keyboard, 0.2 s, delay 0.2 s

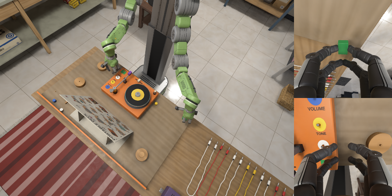R -164 1010 704, 0 100 0, -79 0 61, 23, tips 18 -20 147, 18 19 147, -18 20 146, -18 -19 147. L 380 1020 339, 22 97 -8, 33 0 94, 16, tips 19 16 146, 18 -16 146, -18 -5 143, -18 5 143. Base. Camera 1114, 9 90 43, 100 -10 0

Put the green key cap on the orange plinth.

R> x1 L> a13 r7 s5 e8 x15
